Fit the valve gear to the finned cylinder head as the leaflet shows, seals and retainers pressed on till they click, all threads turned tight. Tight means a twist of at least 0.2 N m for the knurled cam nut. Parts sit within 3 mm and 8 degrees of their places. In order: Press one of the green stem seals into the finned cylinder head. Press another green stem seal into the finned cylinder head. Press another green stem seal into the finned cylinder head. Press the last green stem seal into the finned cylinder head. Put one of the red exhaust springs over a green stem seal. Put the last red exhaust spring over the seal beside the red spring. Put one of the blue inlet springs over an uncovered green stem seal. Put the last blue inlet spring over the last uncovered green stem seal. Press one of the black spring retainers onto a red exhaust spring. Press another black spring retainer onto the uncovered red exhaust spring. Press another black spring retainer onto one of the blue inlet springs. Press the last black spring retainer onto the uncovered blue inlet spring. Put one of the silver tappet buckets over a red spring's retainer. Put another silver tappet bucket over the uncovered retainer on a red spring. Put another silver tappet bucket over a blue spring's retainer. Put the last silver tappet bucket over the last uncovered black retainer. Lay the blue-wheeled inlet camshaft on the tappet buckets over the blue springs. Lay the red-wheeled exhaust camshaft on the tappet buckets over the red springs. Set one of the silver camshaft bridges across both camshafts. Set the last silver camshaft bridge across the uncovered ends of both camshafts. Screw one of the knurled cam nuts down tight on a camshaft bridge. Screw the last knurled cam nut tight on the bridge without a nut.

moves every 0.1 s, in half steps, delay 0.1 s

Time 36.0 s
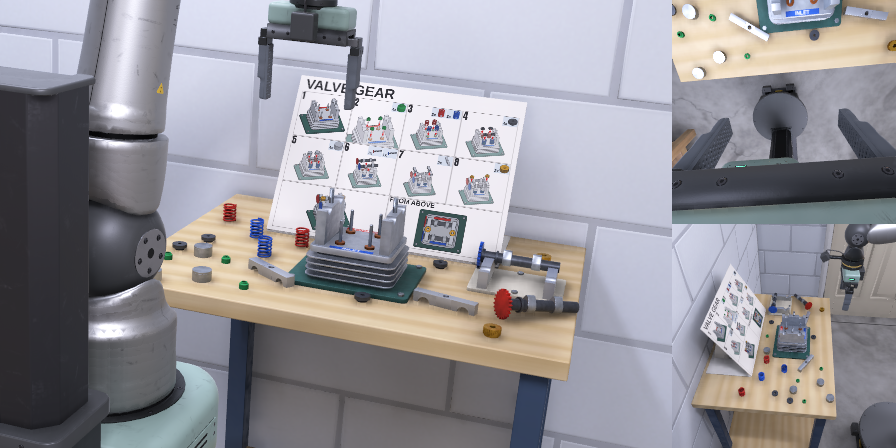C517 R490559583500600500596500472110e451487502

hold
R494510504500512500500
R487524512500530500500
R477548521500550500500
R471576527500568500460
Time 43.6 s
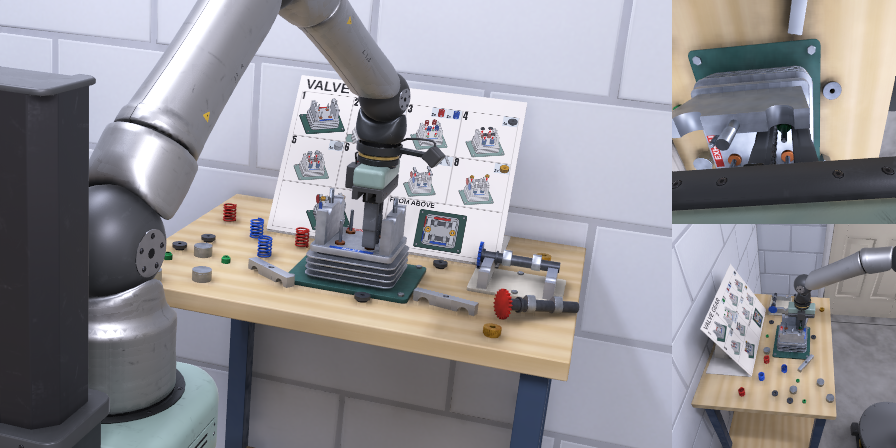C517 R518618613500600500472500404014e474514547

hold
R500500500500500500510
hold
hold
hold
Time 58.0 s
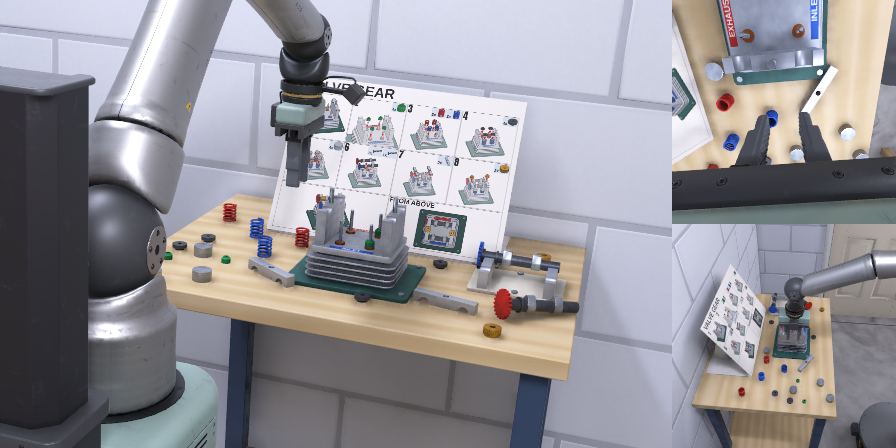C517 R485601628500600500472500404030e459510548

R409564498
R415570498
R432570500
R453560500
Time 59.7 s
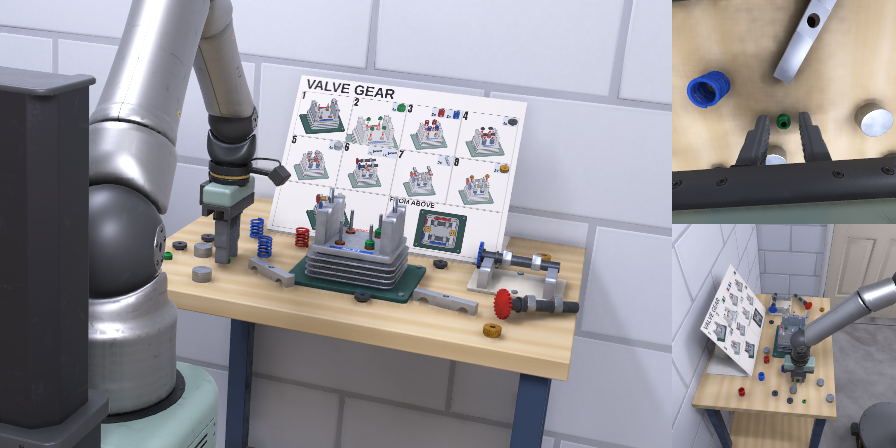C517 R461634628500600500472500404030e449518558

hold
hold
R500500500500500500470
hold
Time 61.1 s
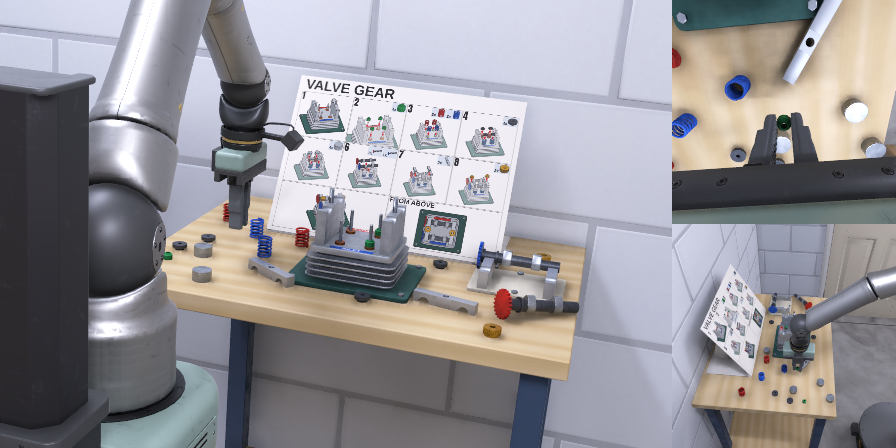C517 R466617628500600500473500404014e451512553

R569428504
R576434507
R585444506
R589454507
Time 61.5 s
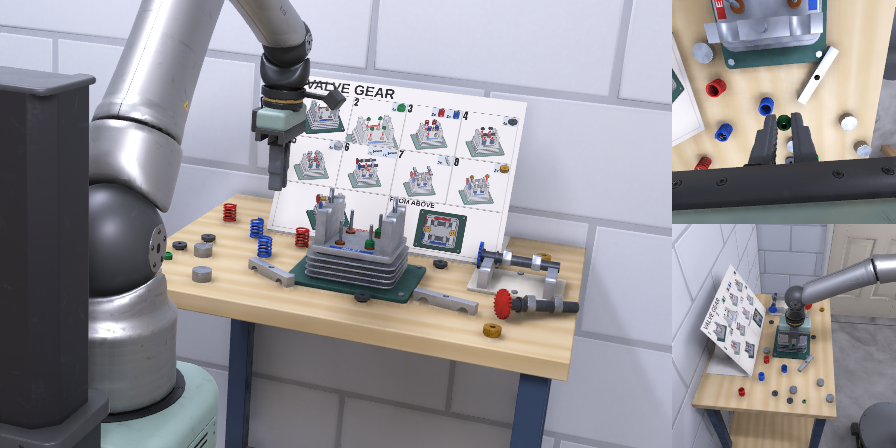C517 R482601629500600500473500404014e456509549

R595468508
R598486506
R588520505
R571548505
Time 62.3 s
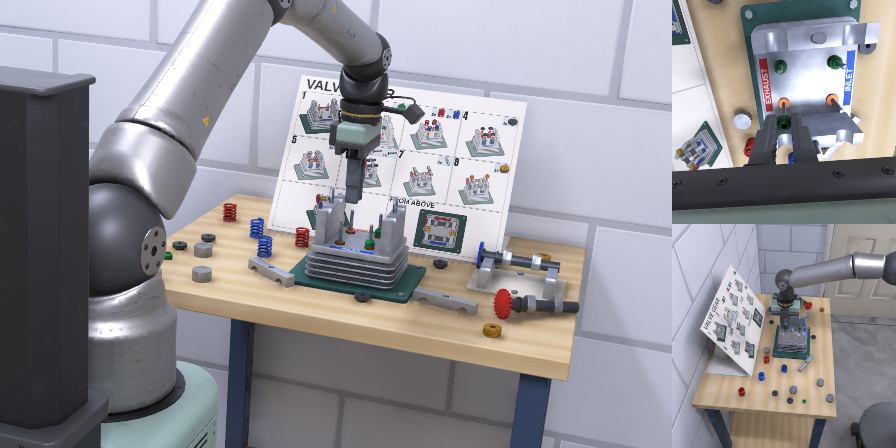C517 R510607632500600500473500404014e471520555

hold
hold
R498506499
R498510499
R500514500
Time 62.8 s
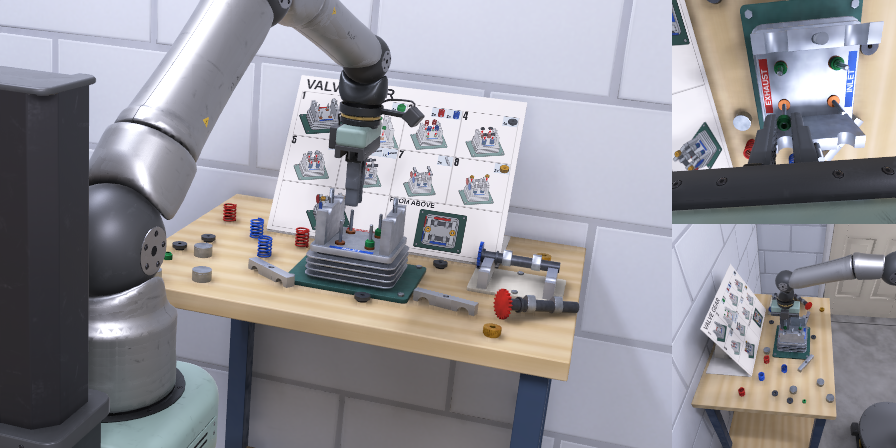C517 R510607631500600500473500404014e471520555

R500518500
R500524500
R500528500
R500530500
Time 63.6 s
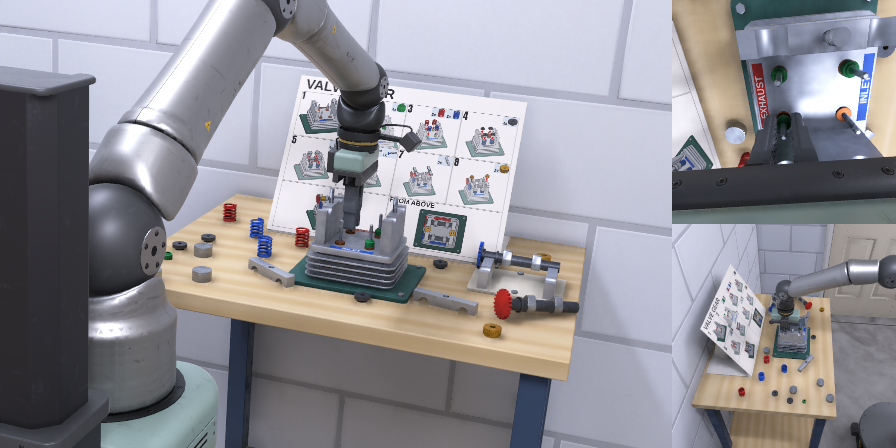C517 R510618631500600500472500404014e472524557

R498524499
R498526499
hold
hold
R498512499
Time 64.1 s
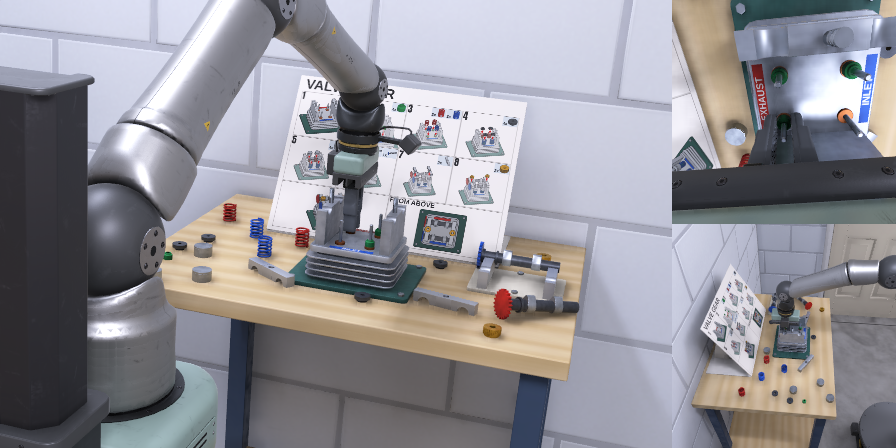C517 R510618631500600501472501404014e472524557

R498500499
R498498499
R498496499
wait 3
R498496499500500500511
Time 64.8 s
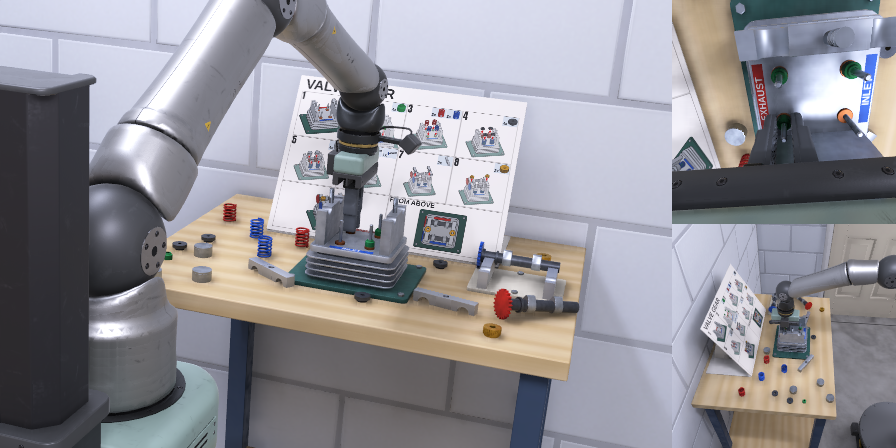C517 R510618631500600500472500404014e472524557

hold
hold
hold
R502486501
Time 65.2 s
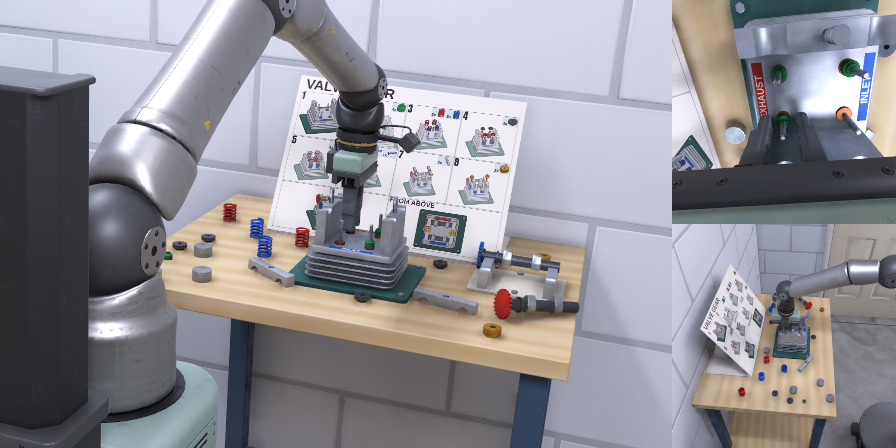C517 R510617631500600500472500404025e472523557

R500460500
R500432500
R500412500
R490412498e496474477
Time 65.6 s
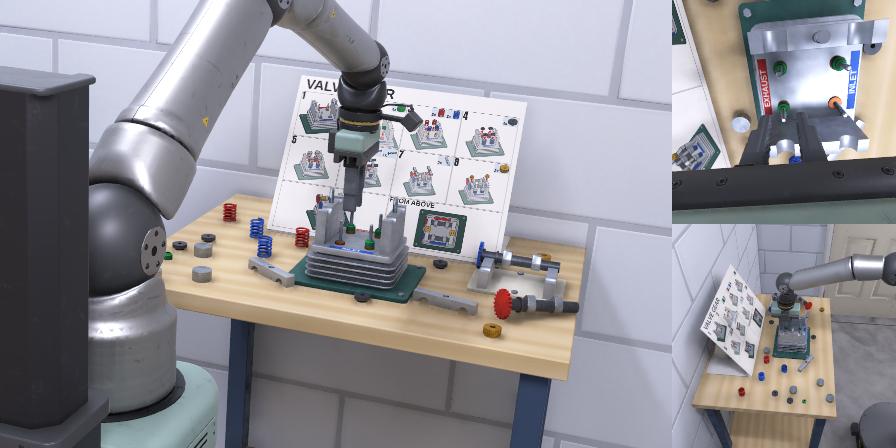C517 R510606631500600500472500404025e471521555

R469430497
R444462496
R416500497
R401524495
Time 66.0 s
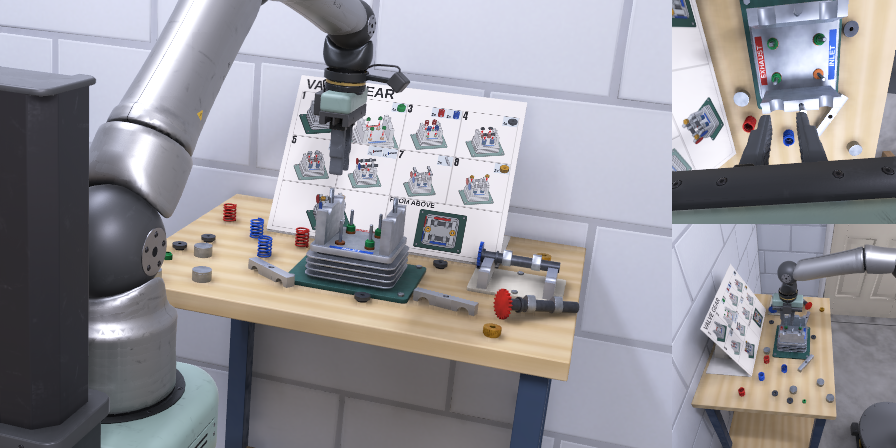C517 R501594631500600501472501404025e467514550

R400530495
R400532493500500500505
R400534493
R402536494
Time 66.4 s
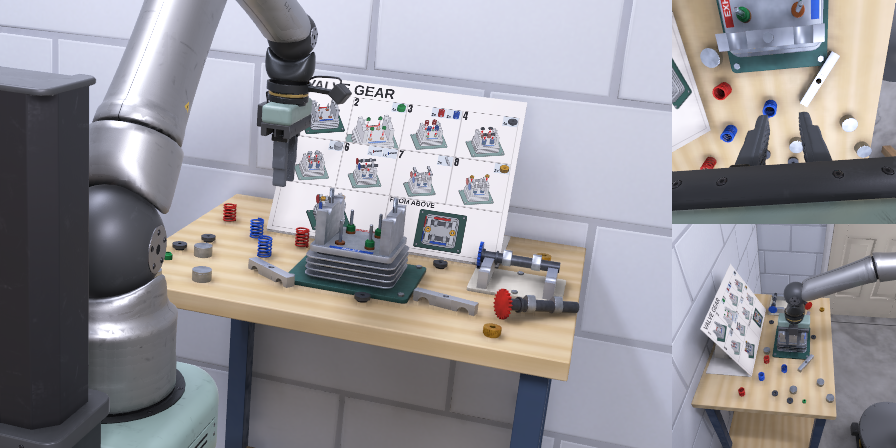C517 R479601629500600500472500404030e457510548

R403536496
R403538496
R404542494
R407546493
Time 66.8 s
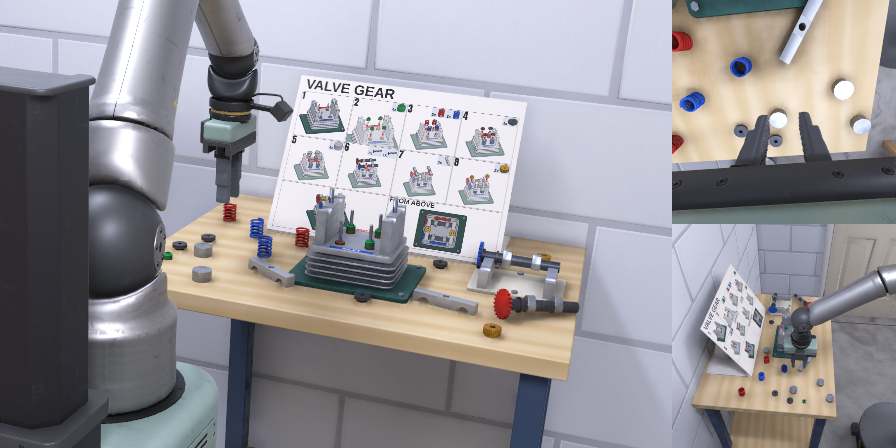C517 R457609628500600500472500404030e448509548

R408548494
R423548495
R448544496
R473532498
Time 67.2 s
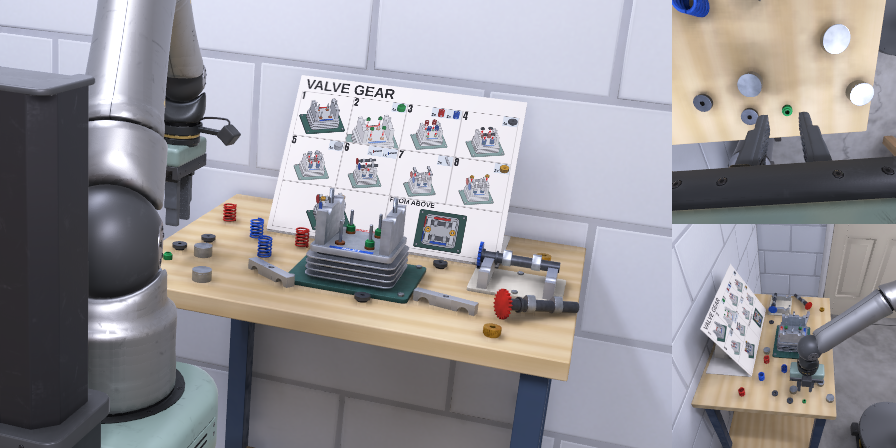C517 R439620627500600500473500404030e439511551

hold
hold
hold
R500500500
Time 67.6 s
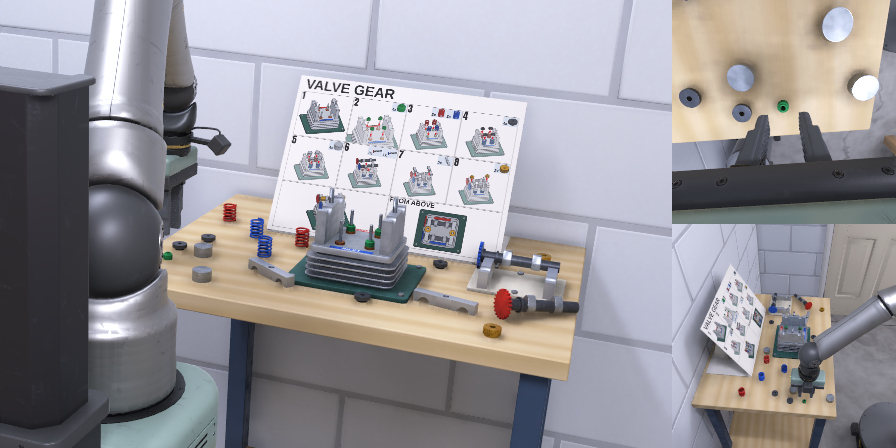C517 R437623627500600500472500404030e438512553

R500504500
R500520500
R499536502
R499542502
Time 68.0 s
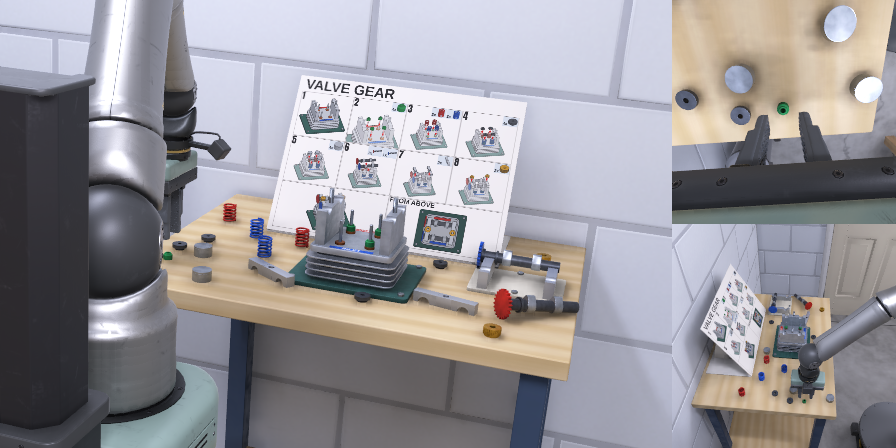C517 R437626627500600500472500404030e438513553

R499542502
R500532500
R500520500
R500508500
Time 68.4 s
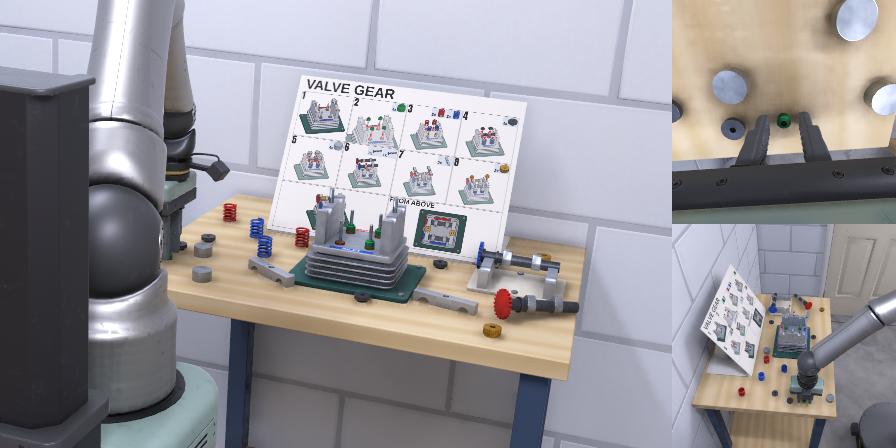C517 R437634627500600500472500404030e437517557

hold
R500500500500500500470
hold
hold
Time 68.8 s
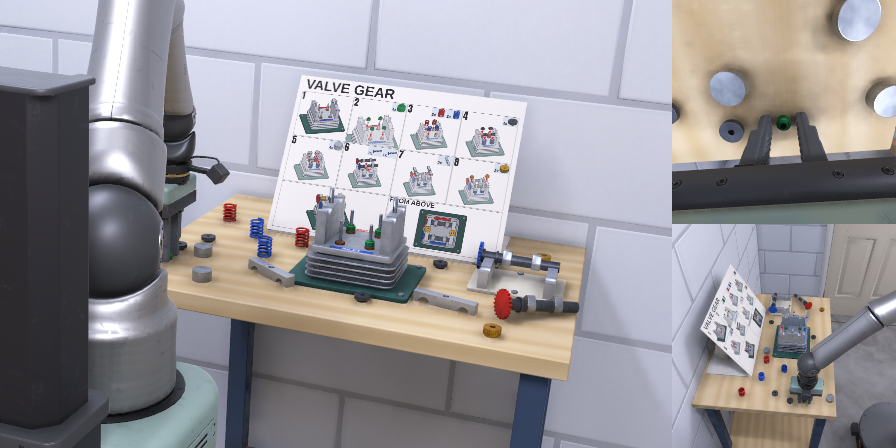C517 R437634627500600500472500404014e437518558

hold
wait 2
R518480498
R541458494
R566444488
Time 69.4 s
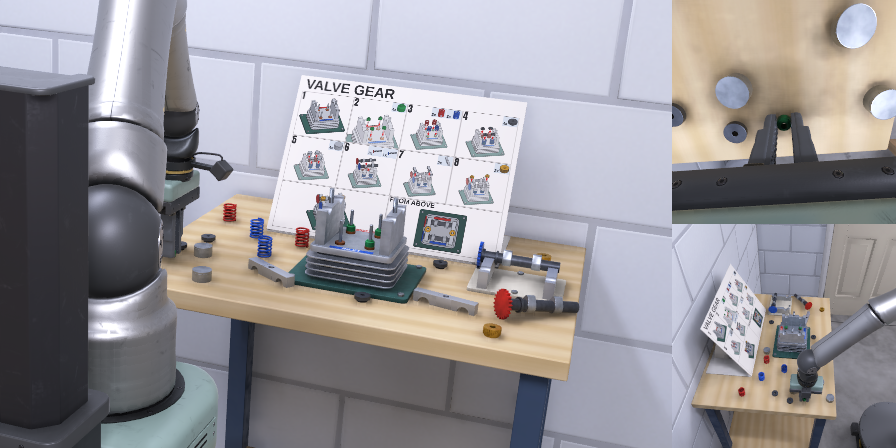C517 R440631627500600500472500404014e438517557

R583440488
R591440485e550470469
R594444484
R595446484
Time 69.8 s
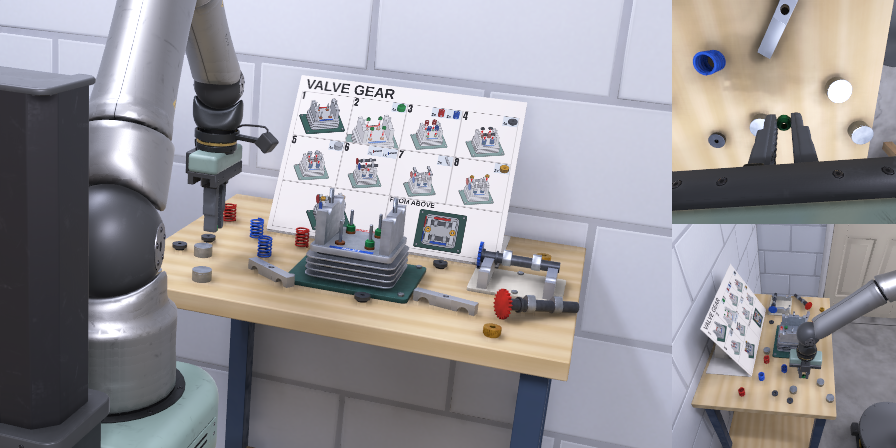C517 R458618624500600500472500404014e447510550

R595446486
R597448485
R600450484
R600454484
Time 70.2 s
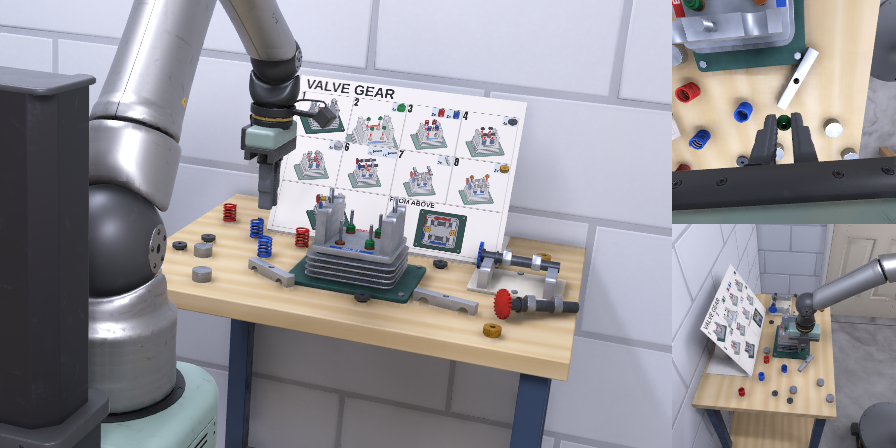C517 R479607620500600500473500404014e455506544

R600460484
R600482484
R591504485
R556530493
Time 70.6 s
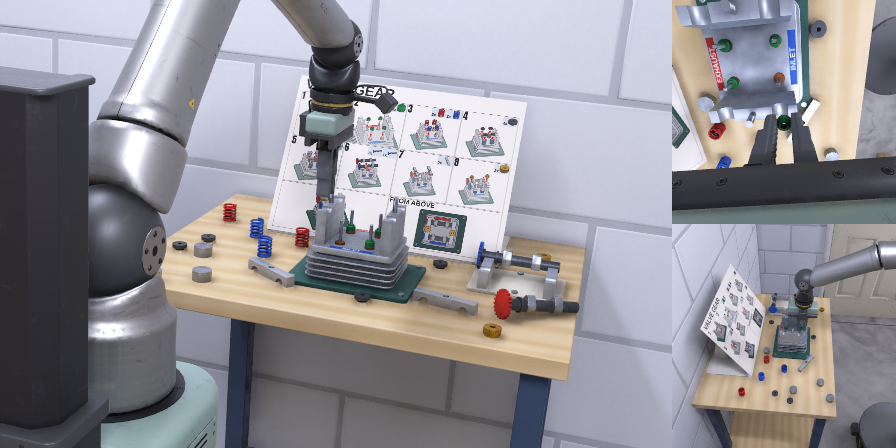C517 R501600617500600500472500404014e464505542

R518546498
R499534502
hold
R500500500
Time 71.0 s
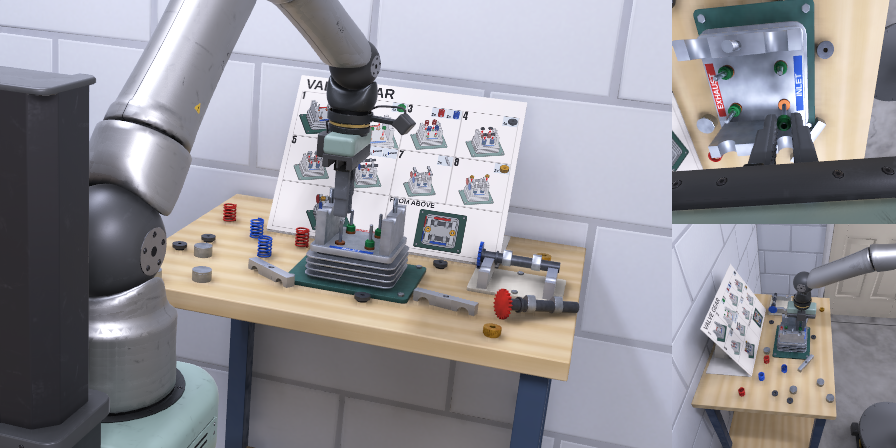C517 R506607616500600500472500404014e467509544

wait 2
R498504499
R500510500
R500514500
R500518500
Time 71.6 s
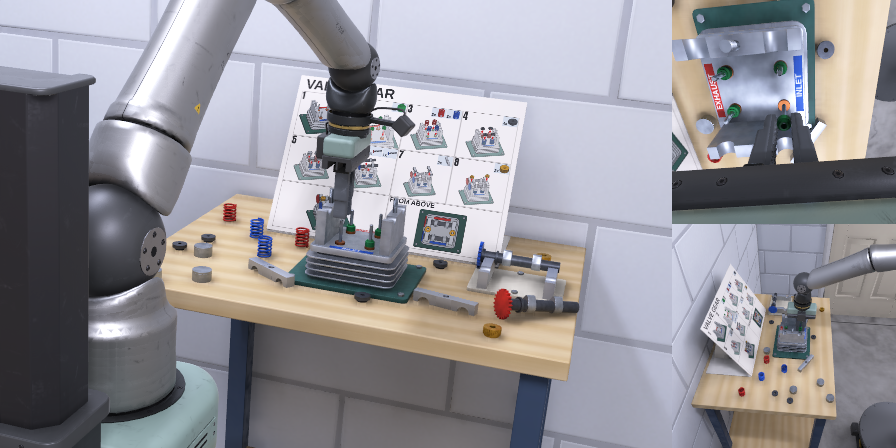C517 R506608616500600500472500404014e468509545

R500524500
R500528500
R500530500
R500528500
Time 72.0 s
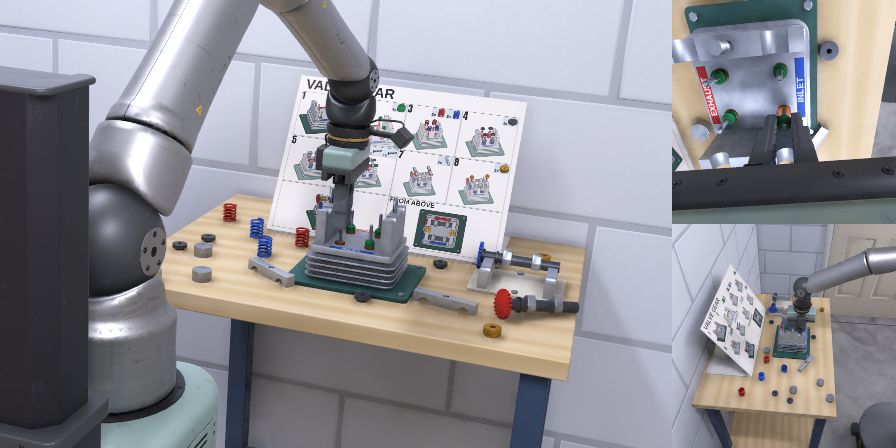C517 R506613616500600500472500404014e468511546

R500526500
R500522500
R500520500
R500524500
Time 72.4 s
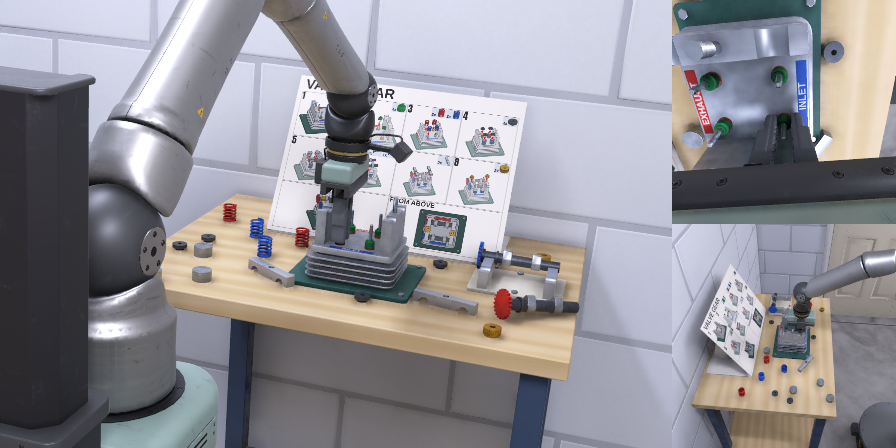C517 R506618616500600500472500404014e469512548

R500526500
hold
hold
hold
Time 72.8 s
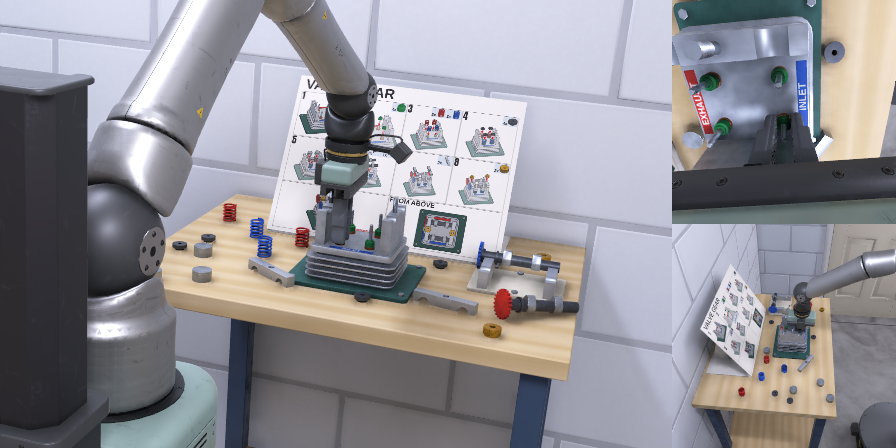C517 R506618616500600501473501404014e469513548

R500510500
R500500500
R500498500
R500496500
hold
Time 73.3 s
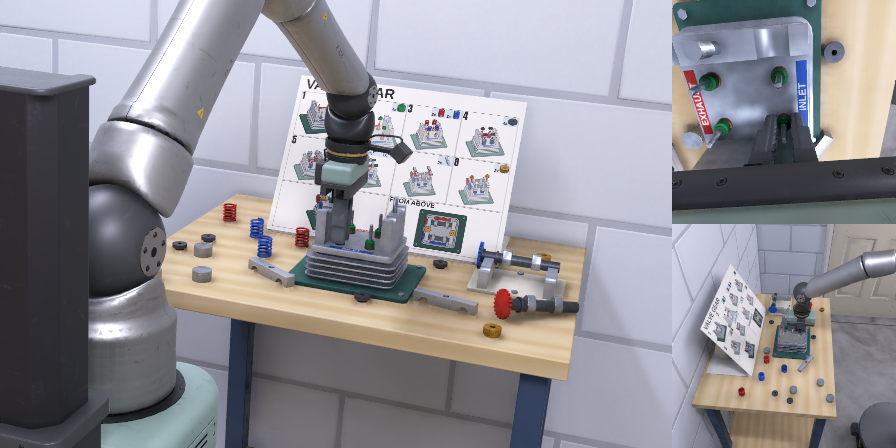C517 R506618616500600500473500404014e469512548

hold
hold
R500496500500500500511
hold
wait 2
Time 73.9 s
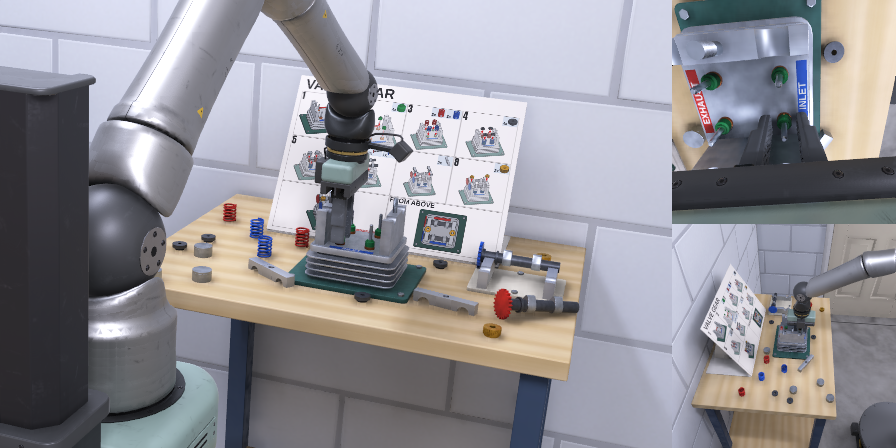C517 R506617616500600500473501404025e469512548

R500486500
R498462499
R498434499
R500410500
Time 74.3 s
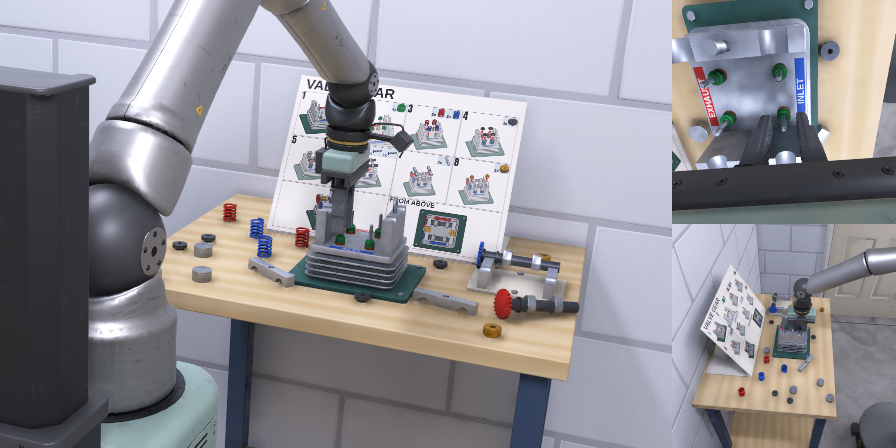C517 R506612616500600500473500404025e468511546

R491404512500494500500
R477410532503484499500
R461436554506472496500
R448468572507464492500
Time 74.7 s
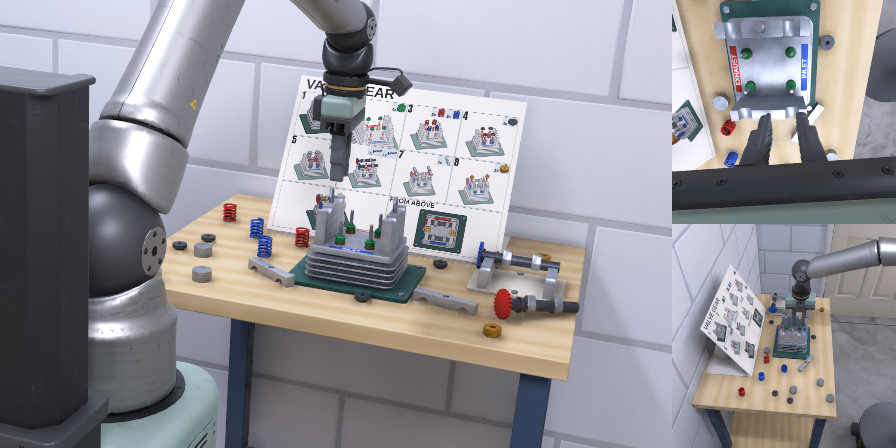C517 R503592621501600502481502402025e465506542

R441494583508458490500
R438512586508456490500
R441522583508458490515
R440530582507458488500
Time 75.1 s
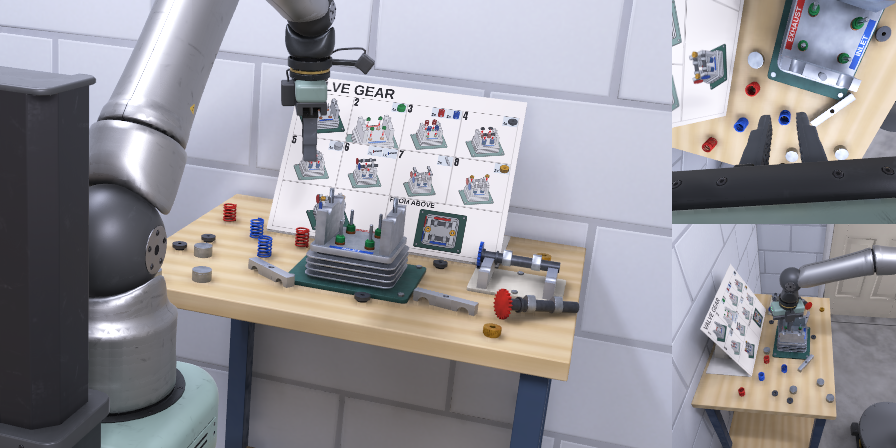C517 R490591639506599509513508401027e461510548

R442536581507460488500
R442540581507460488500
R445544580505460487500
R444546577505462487500
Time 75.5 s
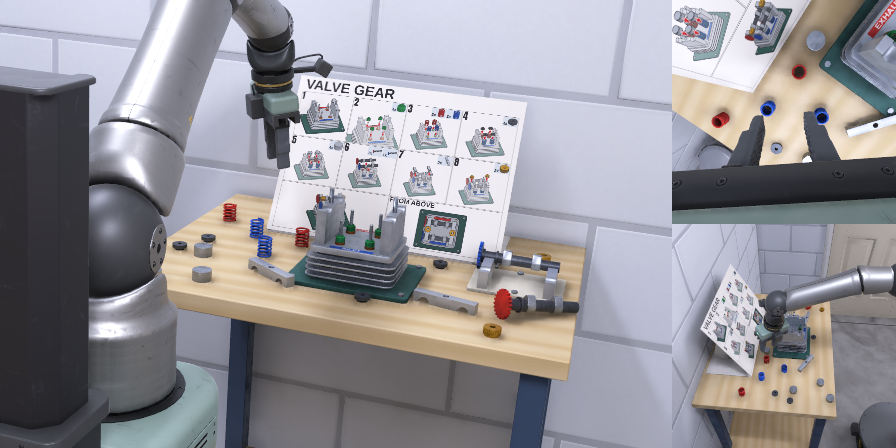C517 R477599657512598516544509410040e456520559

R444548575505464487500
R447550574505464487500
R449556573504464484500
R451560569504466484500
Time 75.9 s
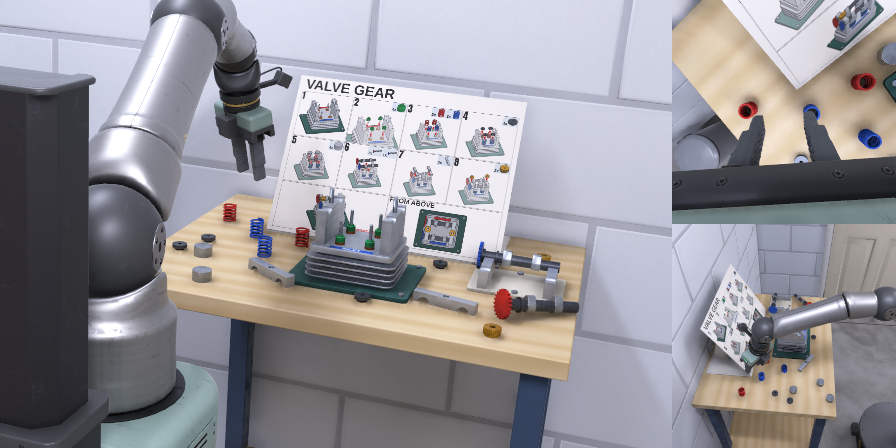C517 R465610673516596523568506427040e451535570

R459558557502472488500
R473550539501480492500
R485534522502490494500
R493514508
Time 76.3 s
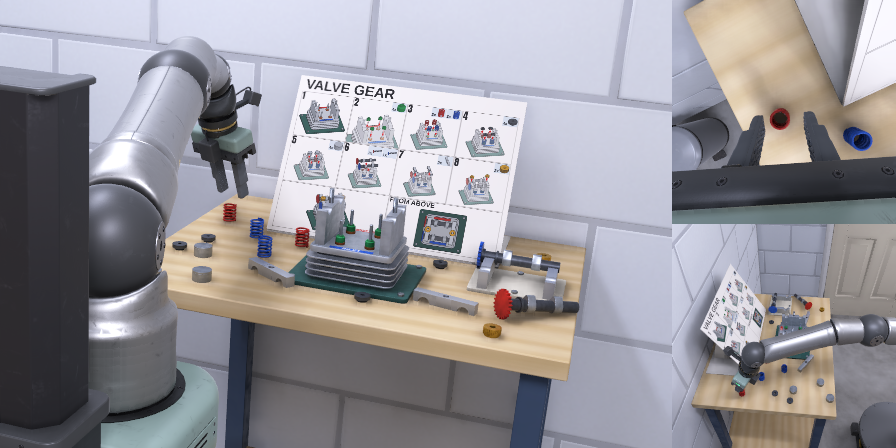C517 R457622684520594527581500441040e445556578

R499502502
hold
hold
R502512501
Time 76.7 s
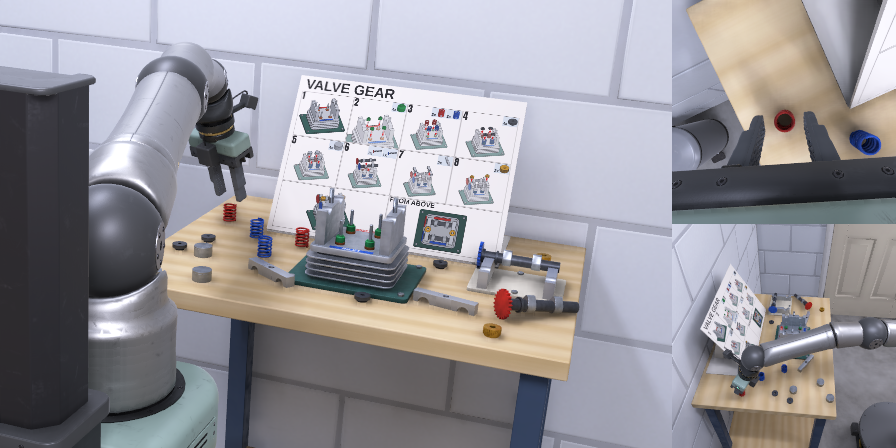C517 R457623685520594528581500441040e444558579

R502524501500498500500
R500532500
R500528500
R499522502
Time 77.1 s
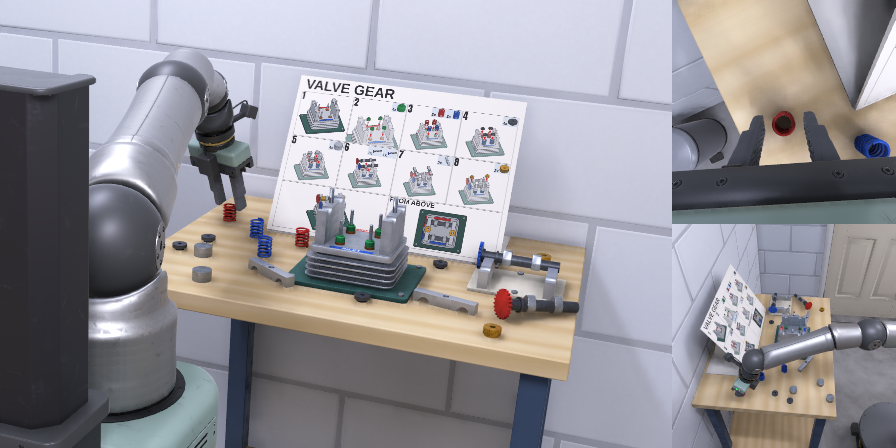C517 R457628685520594528581500442040e445560579

R499516502
R500510500
hold
hold
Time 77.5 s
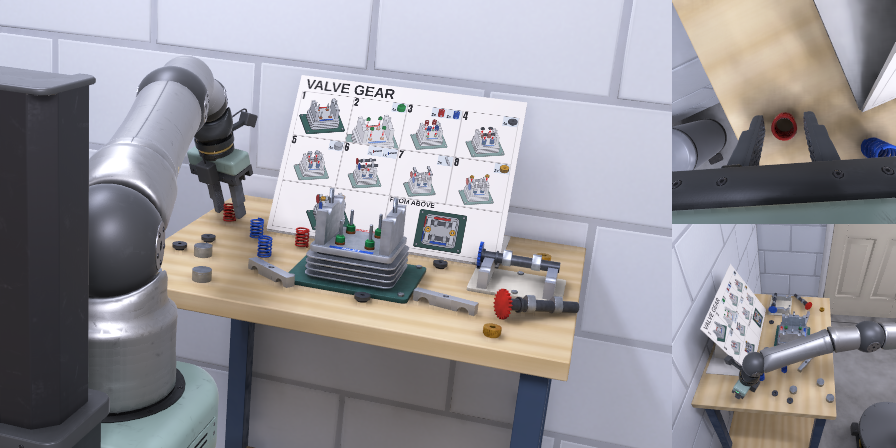C517 R457631685520594528581500442040e444562579

R500500500500500500460
hold
hold
hold
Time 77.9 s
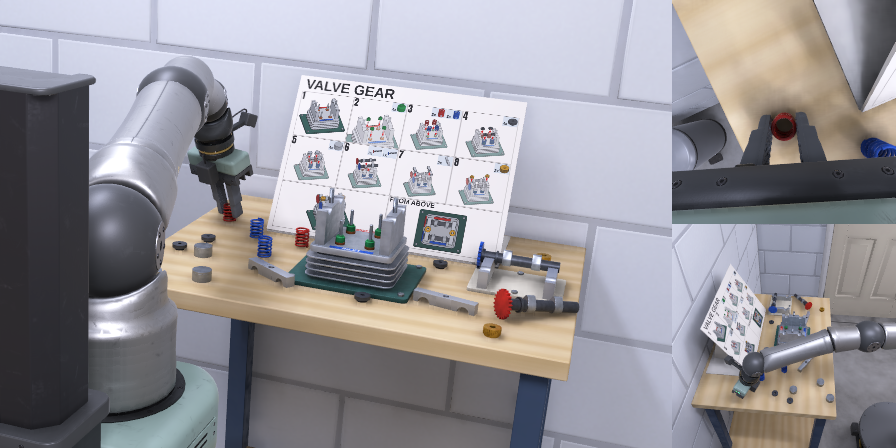C517 R457631685520594528581500442024e445562579

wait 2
R507478494499504502500
R516454487499508502500
R534438472499518502500
R550438457497526503500
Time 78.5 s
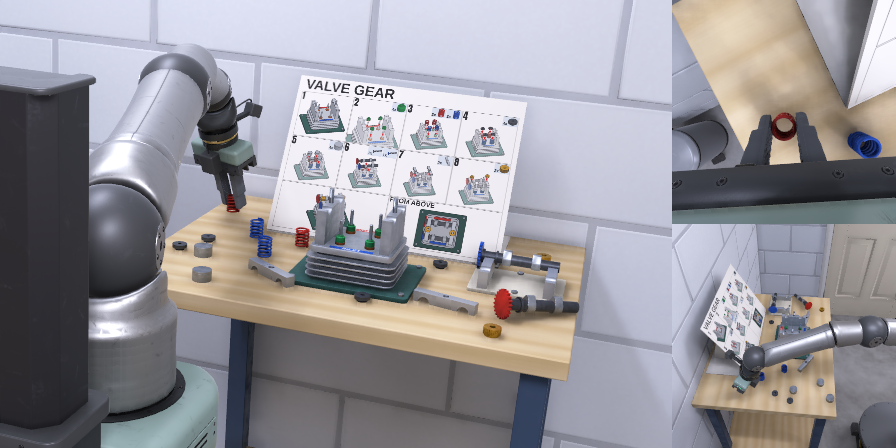C517 R459625683520594527578501438024e445557578

R561442446496532505500e529426473
R564450443496534505500e530432471
R568456442497536503500e526440471
R569458440497538503500
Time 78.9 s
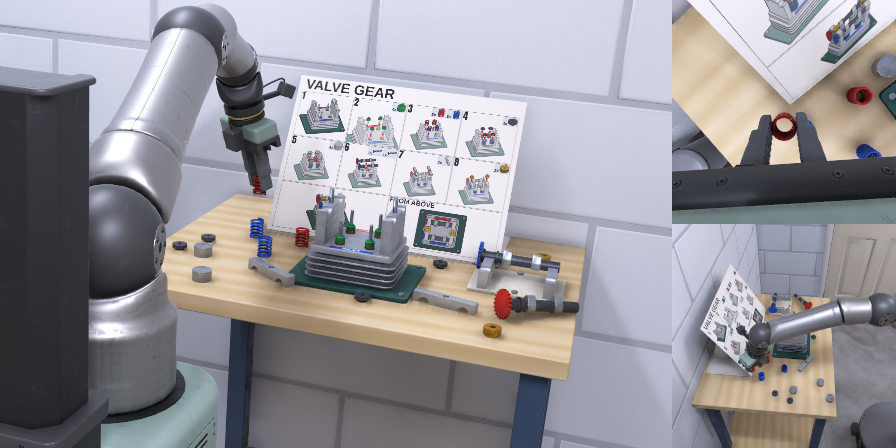C517 R473613671523595519561501421024e451541572

R570464438497538503500
R572466437497538501500
R572470437496538499500
R572472437496540499500
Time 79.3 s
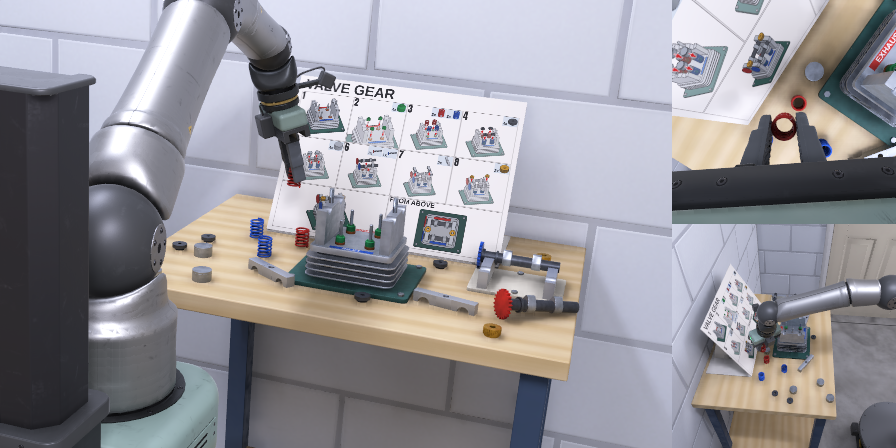C517 R488605657526596510535501406024e455529566

R574476438499540497500
R575478436499538497500
R576482434499540497500
R576490434500540496500
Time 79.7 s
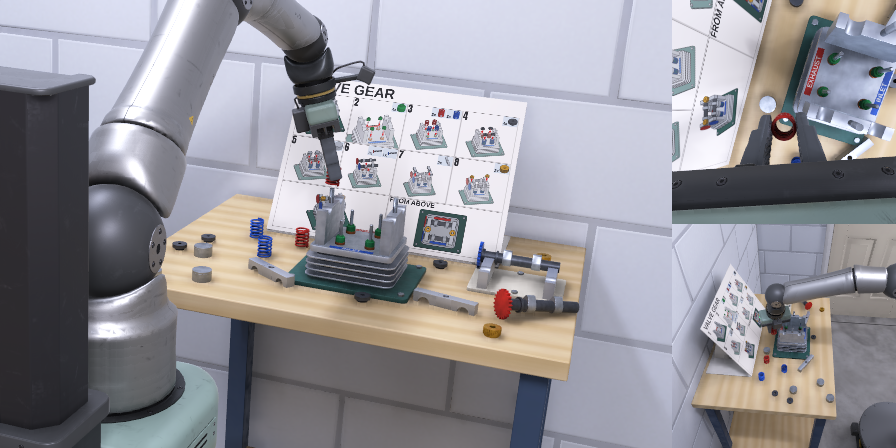C517 R505599643529596501505499400024e459522560

R574500438500538494500
R569510440500536494500
R550524457500528496500
R528530476500516496500
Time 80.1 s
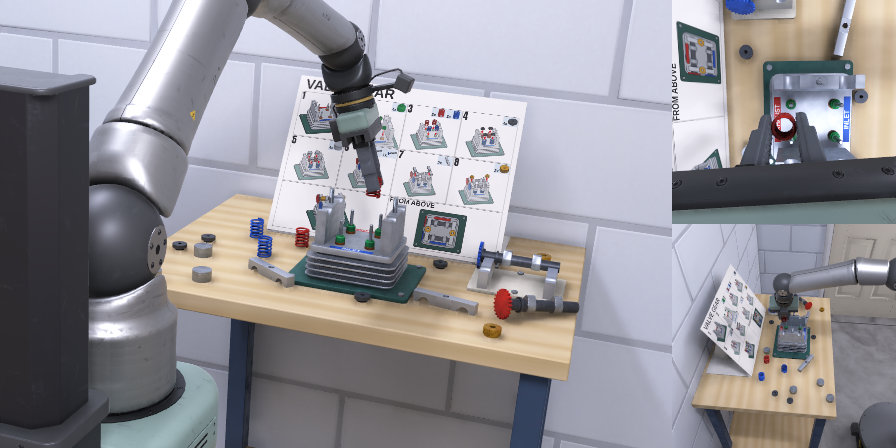C517 R521600630532594492477500403024e462519557

R512522490
hold
hold
hold
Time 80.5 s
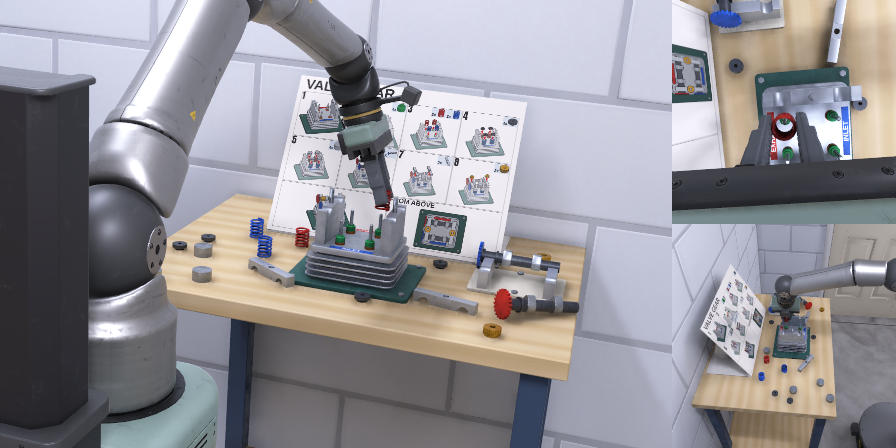C517 R523604628533594491473500404024e463520557

R499506502
R500510500
R500514500
R500518500
R500526500
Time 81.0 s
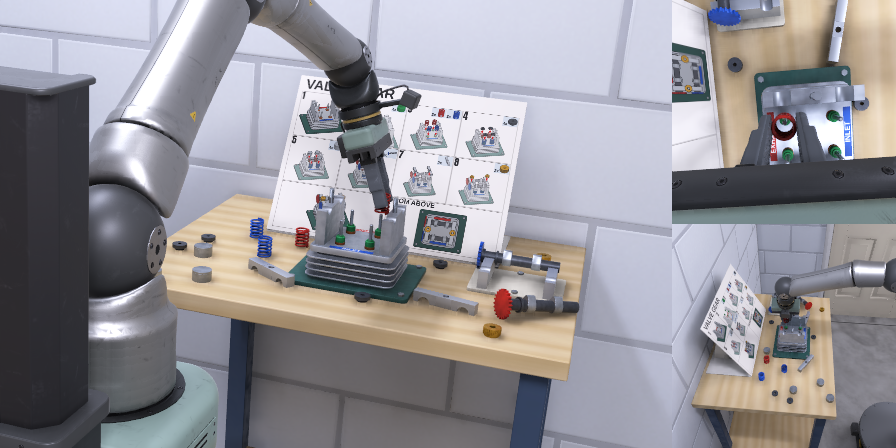C517 R523606628533594491473500404024e463521558

R500532500
R500534500
R499534502
R500524500
